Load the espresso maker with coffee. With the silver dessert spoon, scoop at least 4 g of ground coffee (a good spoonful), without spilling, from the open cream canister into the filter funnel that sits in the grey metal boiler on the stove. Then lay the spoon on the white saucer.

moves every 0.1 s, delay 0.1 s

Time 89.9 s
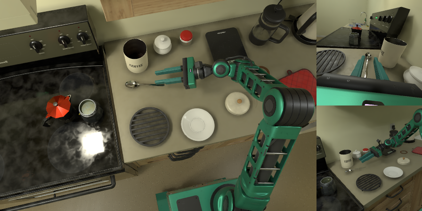C571 R497739370405531500500500600034e591655305

R494526496
R496525496
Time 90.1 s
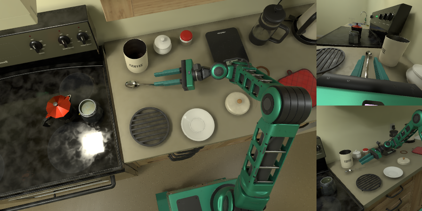C571 R496744370405531500501500600034e591657307

R498521498
R500515498
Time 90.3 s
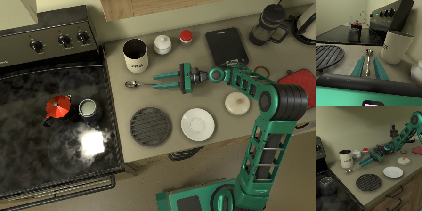C571 R494749369405530501501500600034e591660310

R500512498
hold
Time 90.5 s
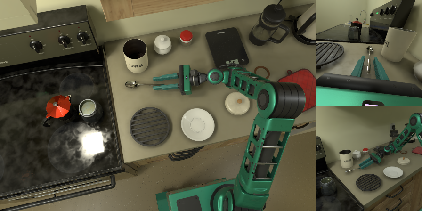C571 R494753369405530501501500600034e591662312

R500501499
hold
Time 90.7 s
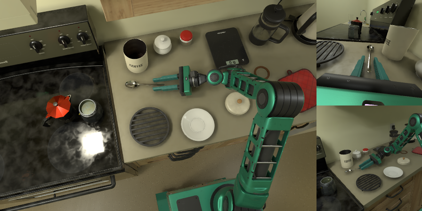C571 R494755369405530501501500600034e591662313

R500500499500500500465
hold
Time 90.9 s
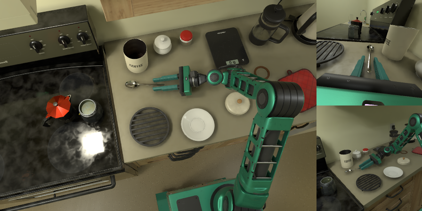C571 R494755369405530501501500600034e591662313

hold
hold
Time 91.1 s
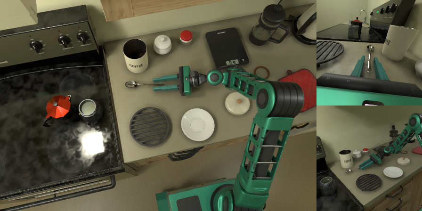C571 R494755369405530501501500600034e591662313

hold
hold
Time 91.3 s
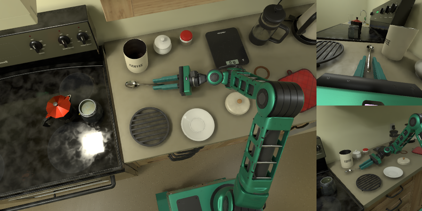C571 R494755369405530501501500600010e591662313

hold
hold
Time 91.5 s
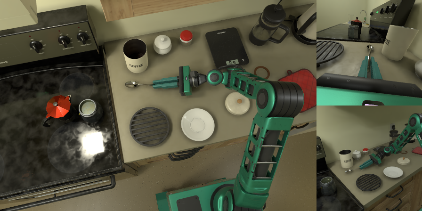C571 R494755369405530501501500600010e591662313

hold
hold
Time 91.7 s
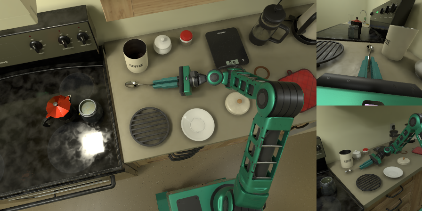C571 R494755369405530501501500600010e591662313

R500492499
R500483499
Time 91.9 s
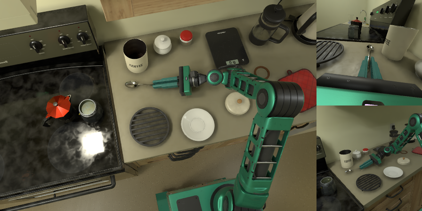C571 R494755369405530501501500600010e591662313

R501467498500502499500
R502456497500505498500
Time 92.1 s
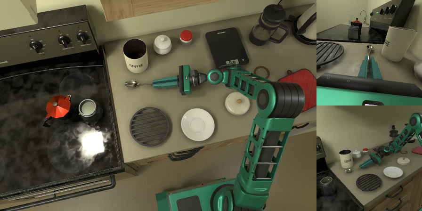C571 R494752369405530501501500600010e591661311

R503449494500509497500
R503447494499513495500
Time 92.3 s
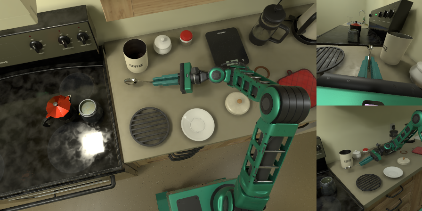C571 R494744369405532504504501600010e590655304

R503447493499516493500
R502448495499517492500
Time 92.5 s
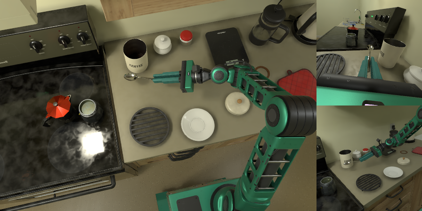C571 R495733368407535512513501599010e588646292

R504450503498519491500
R505456516497520490500
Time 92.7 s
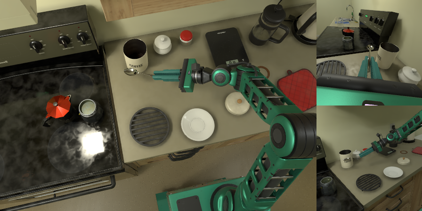C571 R495723367411540522524501597010e585637276

R507469529496518489500
R508480536496516489500
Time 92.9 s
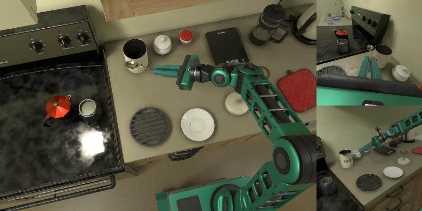C571 R496714370418547533537501593010e582633263

R507491532497512492500
R504494520499508495500
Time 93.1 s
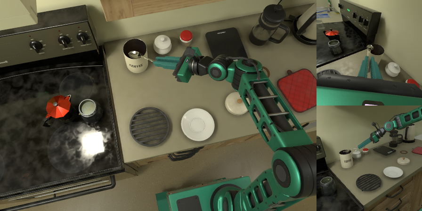C571 R498710377426555540548501588010e580632260

R503497510
hold
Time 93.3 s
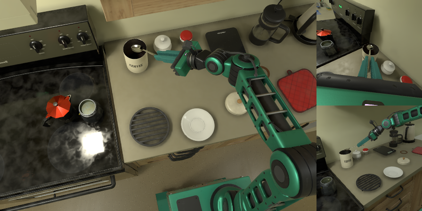C571 R499709382431558543553500585010e579632260

hold
R500499499500500500500
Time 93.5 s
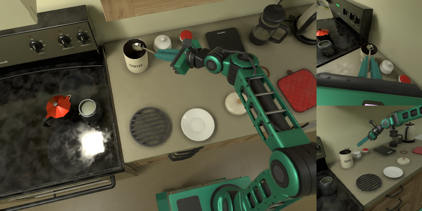C571 R499708383432558544554500584010e579632260

R500499499
R500500499
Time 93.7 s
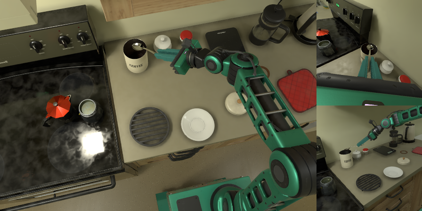C571 R499708383432558544554500584010e579632260

R500504499
R498511500
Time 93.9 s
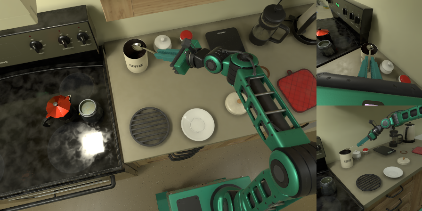C571 R499709383432558544554500584010e579632260

R495520501499500500500
R493524502498501497500
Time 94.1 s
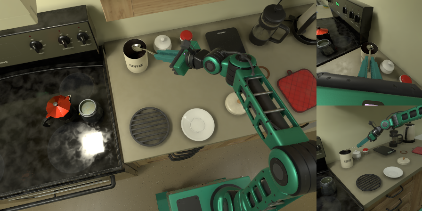C571 R498712384432558544554500584010e579632261

R492515504495501492500
R491501504492500486500
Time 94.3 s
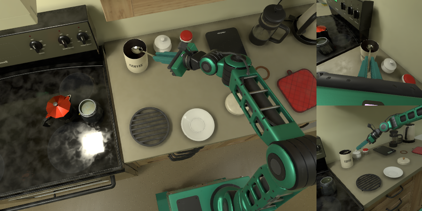C571 R497717384434561543554500584010e579633264

R491494505490500484500
R489493505490500483500
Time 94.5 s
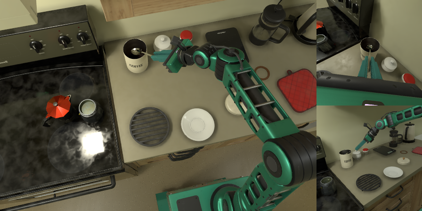C571 R495717386440571538554500584010e577634266

R489494506489500483500
R489496506490500483500
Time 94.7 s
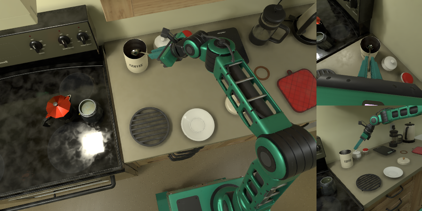C571 R493716387450580532554500584010e574635270

R490498506490501483500
R488500506490500483500
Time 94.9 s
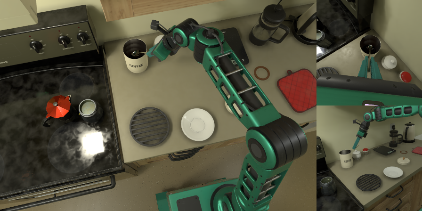C571 R491715389459588526554500584010e570638276

R489501506490500483500
R490503505490500483500
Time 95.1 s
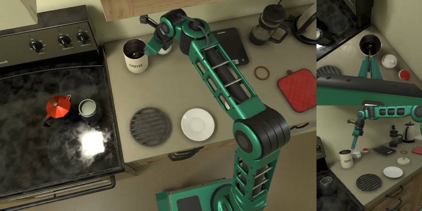C571 R488715390470593519554500584010e564642283

R491503504490500483500
R492505504490500483500e440557548
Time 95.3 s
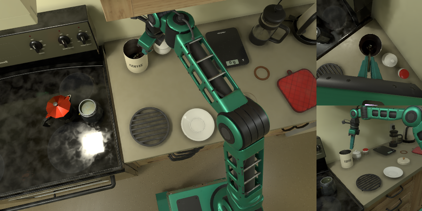C571 R486716391481598512554500584010e556647290

R493508502491500485500e443562546
R492511500492500487500
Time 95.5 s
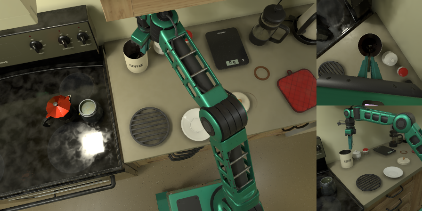C571 R485717393493600505554500584010e545655297

R495513501494500489500
R494515500495500491500
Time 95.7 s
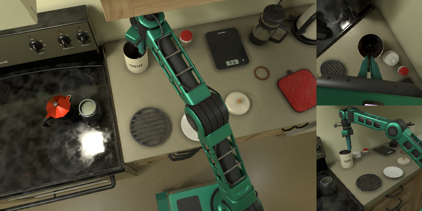C571 R483719393501600500555500584010e536665303

R495513501497500495500
R494510499
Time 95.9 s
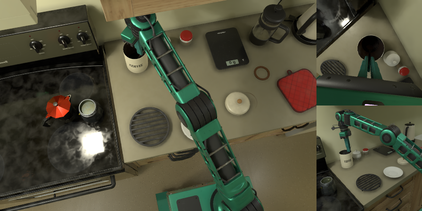C571 R481722394507600496555500584010e530674308

R495506498501499503500e490525513
R500504498503500506500e497500498
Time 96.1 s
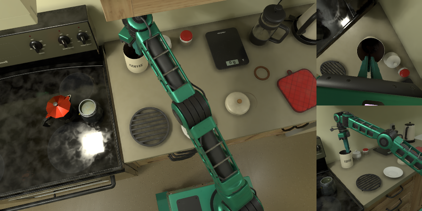C571 R480724395507600496554500584010e527680311

R503503499505500508500e506485492
R503505501508500510500e521474491
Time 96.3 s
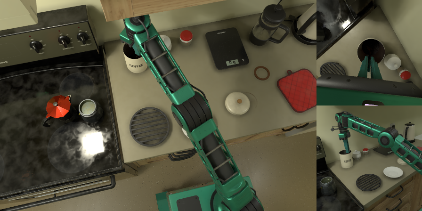C571 R480724395502600498554501584010e527677308

R501508501510500513500
R501506500510501514500
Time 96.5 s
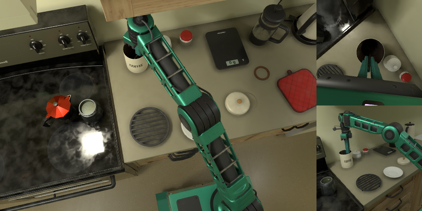C571 R480726395494600503554500584010e531669304

R499502499509500512500
R501493498507500510500
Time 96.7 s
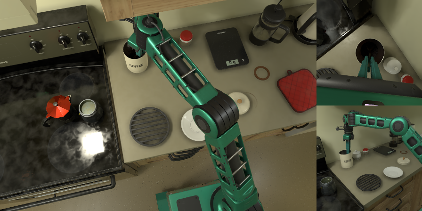C571 R480727396485598510555500584010e542660301

R503485496505500508500
R506484496504500508500
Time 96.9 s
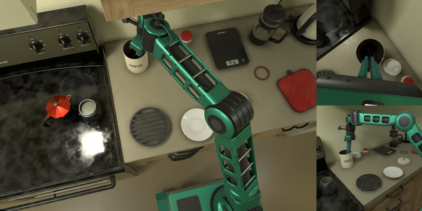C571 R480726395480597514555499584010e550655299

R507486494504500508500
R510489494506500510500
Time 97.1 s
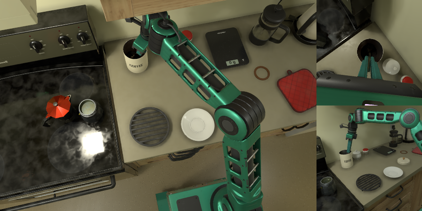C571 R481723395475595517555500584010e556652297

R512490492508500512500e545489495
R514491491509500515500e548488489
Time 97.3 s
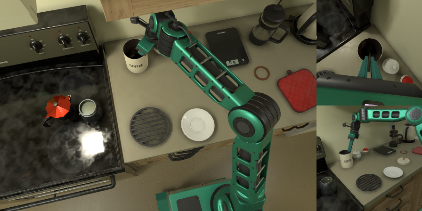C571 R483721394468592522555499584010e564649295

R514491489510499517500
R515493489510499518500
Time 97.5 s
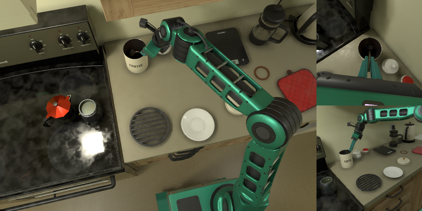C571 R485719392459587528555499584010e575644290

R513495490510500518500
R512498492510500518500
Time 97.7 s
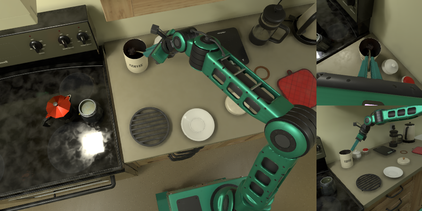C571 R488719390449579534555499584010e584641284

R512499492511500518500
R510502493511499517500
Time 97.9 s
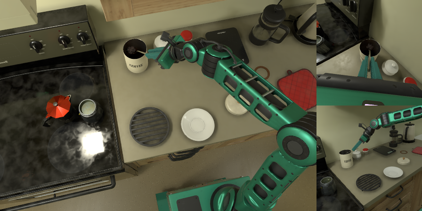C571 R490719389440569540555500584010e591639279

R509502493511499517500e519507511
R507502495510499517500e518511518
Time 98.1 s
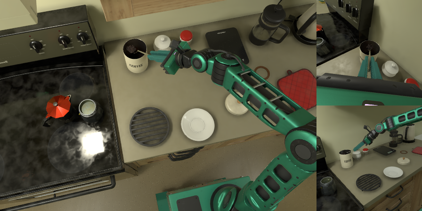C571 R492719387432559544555500584010e595638275

R506498495511500518500
R505496496511500517500
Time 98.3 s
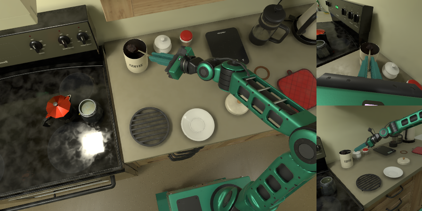C571 R493720387426547548554500584010e597638275

R504494496511500517500
R501493497509499516500
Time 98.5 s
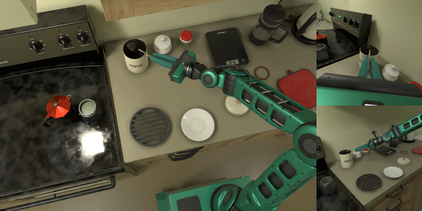C571 R494719386421533552555500584010e601640277

R499493497508499514500
R496493493506498510500
